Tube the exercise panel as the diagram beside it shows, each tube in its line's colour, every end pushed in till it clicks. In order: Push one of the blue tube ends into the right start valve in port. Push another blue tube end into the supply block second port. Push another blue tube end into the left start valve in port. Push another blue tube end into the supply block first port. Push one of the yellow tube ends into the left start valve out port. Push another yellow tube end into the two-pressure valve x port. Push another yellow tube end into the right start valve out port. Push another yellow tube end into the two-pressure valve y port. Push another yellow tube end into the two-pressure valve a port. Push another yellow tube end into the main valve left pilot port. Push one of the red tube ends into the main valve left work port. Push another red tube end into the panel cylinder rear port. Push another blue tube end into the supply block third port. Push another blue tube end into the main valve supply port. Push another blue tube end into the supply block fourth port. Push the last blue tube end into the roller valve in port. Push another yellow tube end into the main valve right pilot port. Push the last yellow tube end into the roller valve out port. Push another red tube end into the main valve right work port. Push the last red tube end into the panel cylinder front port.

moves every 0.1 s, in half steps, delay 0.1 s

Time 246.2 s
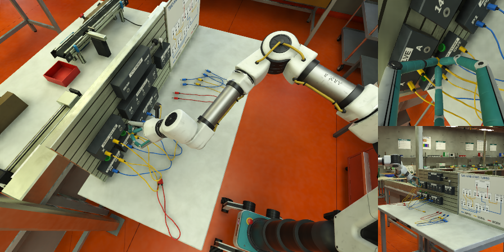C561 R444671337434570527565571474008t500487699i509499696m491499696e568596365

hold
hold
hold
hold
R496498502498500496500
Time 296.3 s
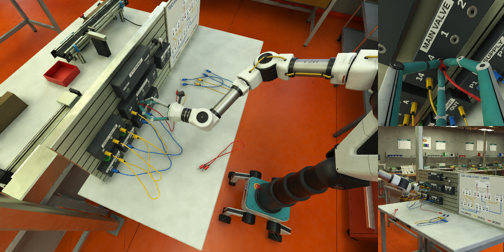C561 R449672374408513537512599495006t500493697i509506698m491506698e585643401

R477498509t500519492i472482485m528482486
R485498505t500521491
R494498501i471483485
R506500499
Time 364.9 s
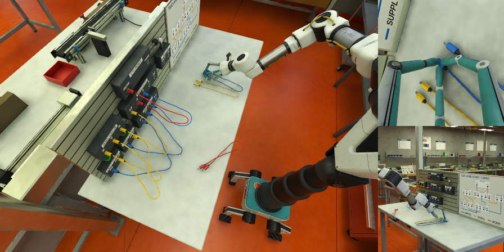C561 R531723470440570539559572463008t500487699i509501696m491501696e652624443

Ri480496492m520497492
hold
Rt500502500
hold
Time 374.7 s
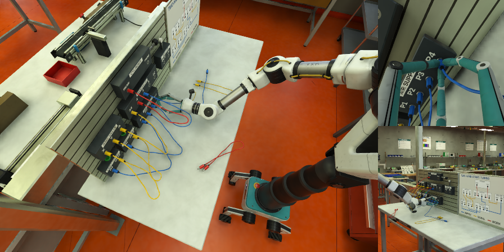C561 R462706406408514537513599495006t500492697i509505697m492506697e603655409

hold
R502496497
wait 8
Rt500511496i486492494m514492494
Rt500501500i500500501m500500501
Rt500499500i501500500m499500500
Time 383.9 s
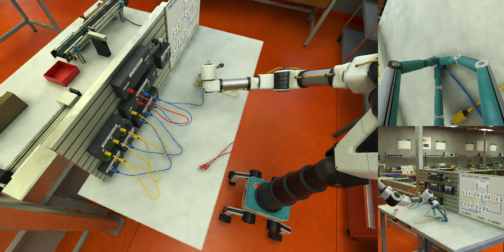C561 R533723476509569571492572431009t500486700i509499696m491498696e616668405

Rt500503499
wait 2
R502480494
R500462488502498501500
R498432480502492501500
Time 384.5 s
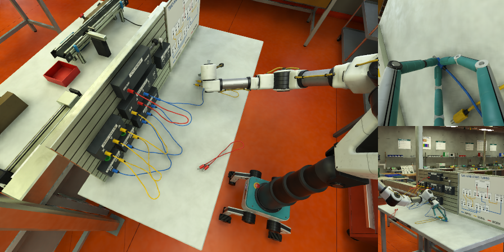C561 R533722476509569571492572431008t500487699i509499696m491498696e616668406

R498410470500482500500
R494380461500472500500
R490362456500462500500
R481352455500458500500
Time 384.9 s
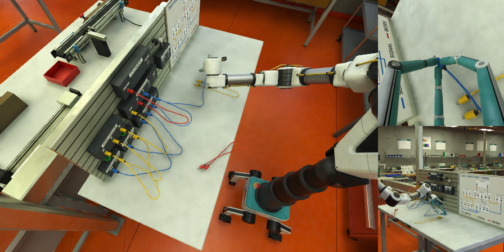C561 R532706471500569572499572431008t500487699i509499696m491498696e620667409

R473356457500454500500
R464384456500448500500
R459418453501442498500
R456448450501438498500
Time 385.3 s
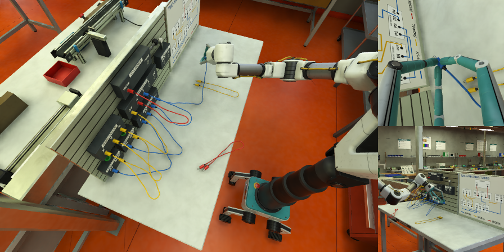C561 R525684464480569569519572433008t500487699i509499696m491498696e625662416

R454464449500436500500e538484529
R453472451499436502500
R453474451499436502500
R452472453499436502500
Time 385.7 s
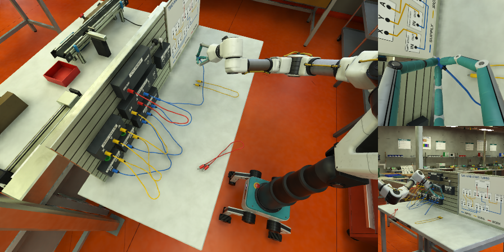C561 R515678455457569557542572445008t500487699i509499696m491498696e631659421

R446472454500434500500
R432466462500436500500
R416464472499440502500
R407470490499456502500
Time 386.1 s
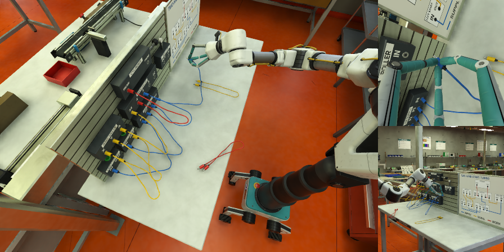C561 R504674447439569538560572464008t500487699i509499696m491498696e634654427

R408480508499472502500e436480493
R425488514
R446494513
R471494508
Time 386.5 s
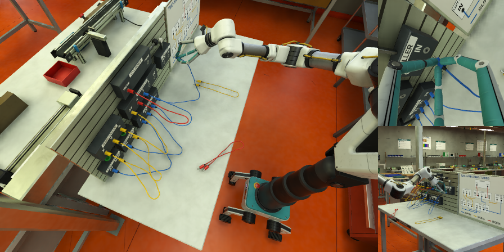C561 R489671447433570527565572474008t500487699i509499696m491498696e625650427

hold
R498496499
hold
hold
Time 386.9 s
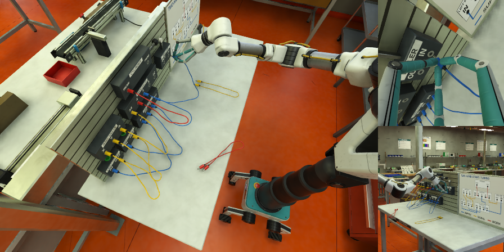C561 R486671449433569527564572474008t500487699i509499696m491498696e621649426

hold
R496496500500496500500
R489496502500494500500
R485496505500494500500
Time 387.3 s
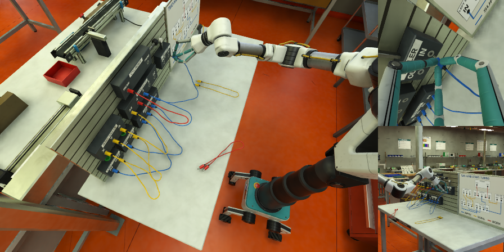C561 R485671449433569526565572475008t500487699i509499696m491498696e621649426

R483498504
R485496505
R486494503
R486494503
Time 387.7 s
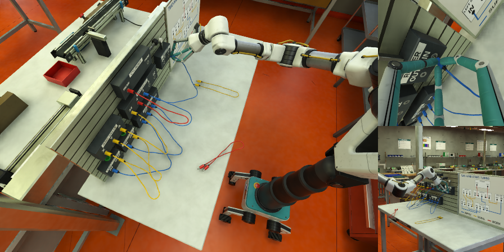C561 R483671450432570524565572476008t500487699i509499696m491499696e619648425

R486492503
hold
Rt500498501
Rt500496502
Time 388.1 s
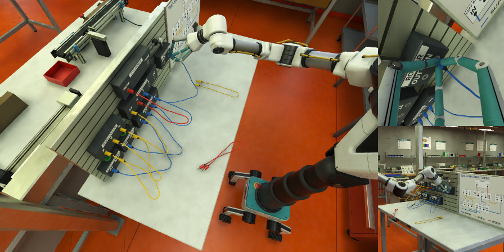C561 R481670451433570524565572476007t500489699i508501696m491500696e617647425

hold
Rt500499500
Rt500501499
R499496497501500503500i490497496m510497496
R500498496503500507500t500499501i500500501m500500501
R505504496507502519500t500498501i501500500m499500500
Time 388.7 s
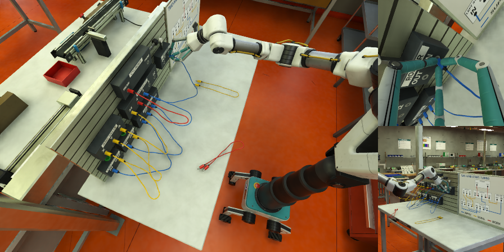C561 R481670451432570524565572476008t500486700i508501696m491500696e617647425

R508510495514502537500t500497501i501501500m499501500
R513518494521504556500t500497500i502501500m498501500e588588470
R513520494525504568500t500497500i502502500m498502500e590618436
R513522491526502571500i501501500e572634401
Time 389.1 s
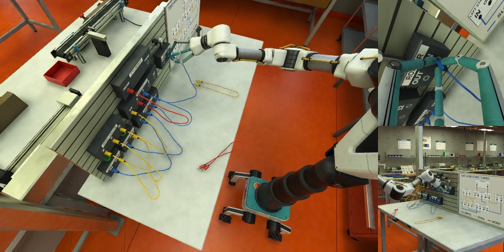C561 R481671451422555530552583480013t500483701i510501696m489500697e625654423

R511520490525502565500i499500500m499502500
R511518490519502548500m500502500
R508514491513502527500m500502500
hold
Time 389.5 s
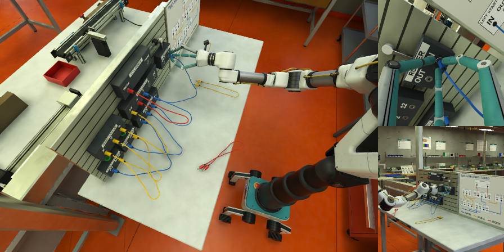C561 R481672450409520536518598492017t500481701i511502697m487502697e635675406

Ri498500499m501501500
Rm501499500
Ri498500499
Rt500506499i503507503m499505503
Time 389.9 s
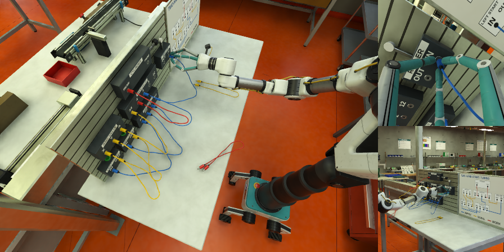C561 R482672450408514537513599495017t500481701i511502697m487503697e635679401

R503496499499500502500t500509499m501504503
Rm502502502
Rm504498500
Rt500504499i497498499m503498499
